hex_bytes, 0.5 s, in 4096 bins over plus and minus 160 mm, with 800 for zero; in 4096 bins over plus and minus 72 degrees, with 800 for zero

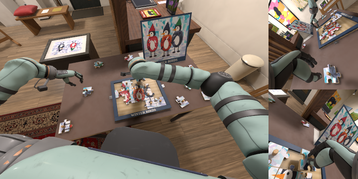R 17 454 354, 0 100 -1, 22 1 98, 4, tips 13 32 104, 20 47 106, 5 49 105. L -346 417 292, 0 100 0, -77 0 -64, 26, tips 13 -20 105, 20 -58 106, 5 -59 106. Camera 529, -4 87 50, 100 4 0

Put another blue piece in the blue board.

95574793B80280A8D9FFF7F87FA8118008008008008008008058007F7800800800AB8800800800800800800800800800
